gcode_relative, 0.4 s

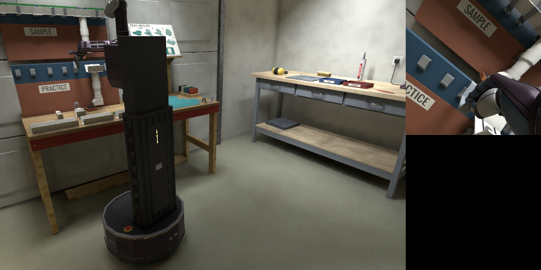R 729 -89 1104, 42 -7 -91, 87 -27 42, 0, tips 13 34 103, 20 43 106, 5 44 104, -8 36 47, -18 35 43. Base. Camera -1166 893 1301, 57 -74 -36, -79 -61 1

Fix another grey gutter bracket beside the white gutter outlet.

G91 G1 X0.4 Y0.7 Z-15.1 A1.3 B6.4 C0.5 S0.0
